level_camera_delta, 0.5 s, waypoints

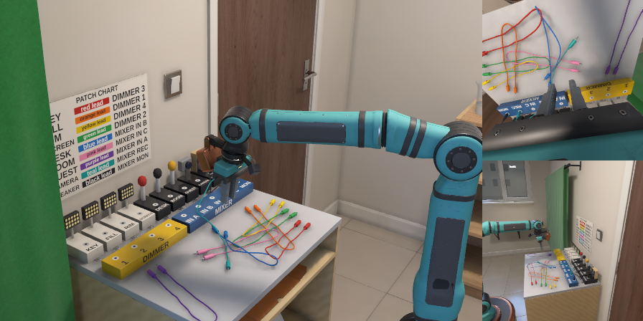R -23 753 1416, -11 99 9, -58 1 -81, 26. Camera 949, 1 41 91, 100 -2 0

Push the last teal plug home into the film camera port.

R497493458493499491500
